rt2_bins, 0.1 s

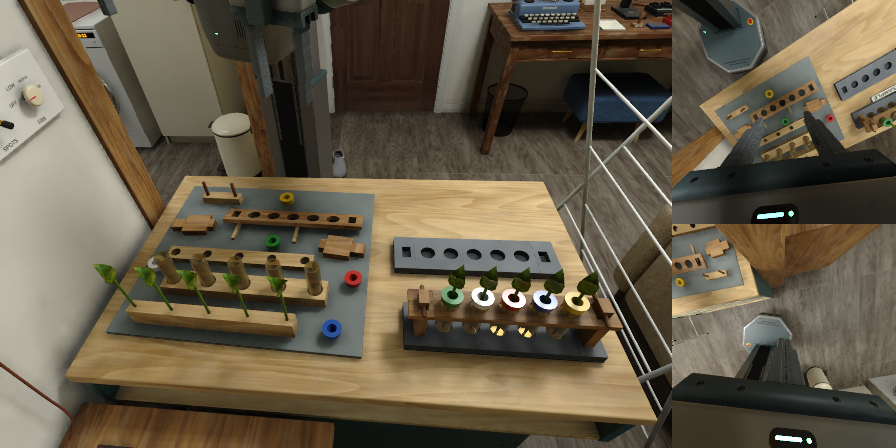R 372 -141 1259, -1 0 -100, 0 -100 0, 0. L 480 384 1191, 0 0 -100, 4 100 0, 73. Base. Camera 998 744 1485, -62 -33 -71, -43 90 -5

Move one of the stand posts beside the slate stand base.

0 128 128 128 128 128 128 243 134 118 117 128 128 116 124 128 128 128
